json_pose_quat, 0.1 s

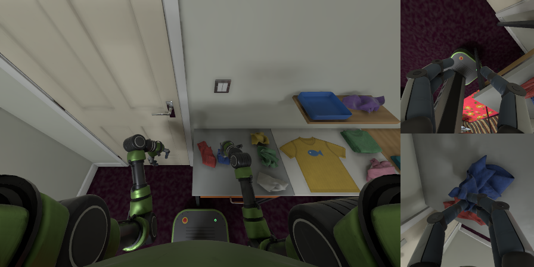R 506 -142 894, 38 12 -92, -87 -29 -39, 0, tips 0 -6 146, 12 7 146, -12 7 147. L 436 236 907, -9 -1 -100, 57 -82 -4, 49, tips 0 34 145, 12 -32 146, -12 -32 146. Base. Head 0 55. Camera 104 0 1657, 57 0 -82, 0 -100 0
{"right": {"position": [0.506, -0.142, 0.894], "rotation": [0.161, -0.795, 0.572, -0.121], "gripper": 0.000, "thumb": [0.000, -0.006, 0.146], "index": [0.012, 0.007, 0.146], "middle": [-0.012, 0.007, 0.147]}, "left": {"position": [0.436, 0.236, 0.907], "rotation": [0.007, -0.953, -0.301, 0.045], "gripper": 0.049, "thumb": [0.000, 0.034, 0.145], "index": [0.012, -0.032, 0.146], "middle": [-0.012, -0.032, 0.146]}, "base": [0.000, 0.000, 0.000], "head": [-0.001, 0.959]}

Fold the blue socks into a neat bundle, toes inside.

{"right": {"position": [0.489, -0.141, 0.888], "rotation": [0.183, -0.779, 0.582, -0.143], "thumb": [0.000, 0.026, 0.125], "index": [0.012, -0.016, 0.134], "middle": [-0.012, -0.019, 0.132]}, "left": {"position": [0.437, 0.236, 0.907], "gripper": 0.048, "thumb": [0.000, 0.033, 0.145]}}
